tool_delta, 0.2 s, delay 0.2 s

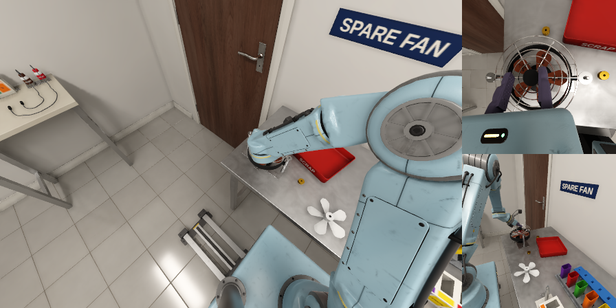R 173 507 403, 41 66 63, 84 1 -55, 42. Camera 661, 0 83 56, 100 0 0

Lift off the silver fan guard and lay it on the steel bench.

R481497515500501500500
